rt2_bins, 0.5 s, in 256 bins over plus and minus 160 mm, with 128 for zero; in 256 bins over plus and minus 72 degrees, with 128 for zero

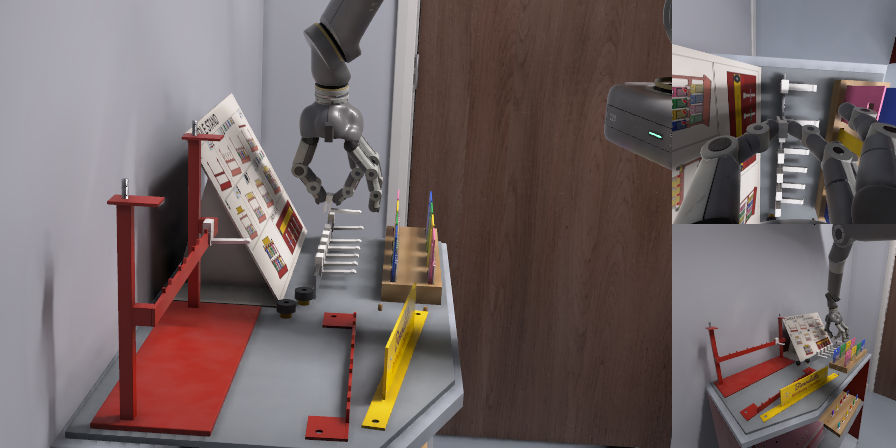R 460 -537 117, -5 -16 -99, -97 23 2, 8, tips 0 -18 175, 30 80 178, 0 13 179, -30 80 178. Base. Camera 775 1271 564, -17 -95 -27, -99 17 4

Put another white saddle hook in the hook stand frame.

0 158 206 169 129 132 126 255 128 128 128 128 128 128 128 128 128 128 128 128 128 128 128
